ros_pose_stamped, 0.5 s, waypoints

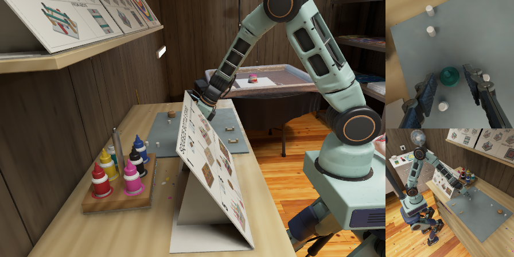R 510 -287 891, 55 -10 -83, -17 -98 0, 48. Base. Camera 432 651 1342, 4 -92 -40, -100 -1 -7
pose: {position: {x: 0.5103, y: -0.2875, z: 0.8906}, orientation: {x: 0.953, y: -0.084, z: 0.291, w: 0.025}}
gripper: {position: 0.0483}
base: {forward: 0.0000, left: 0.0000, turn_left: 0.000}

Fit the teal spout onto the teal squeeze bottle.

pose: {position: {x: 0.5123, y: -0.2874, z: 0.8846}, orientation: {x: 0.953, y: -0.084, z: 0.291, w: 0.026}}
base: {forward: -0.0001, left: 0.0001, turn_left: 0.000}
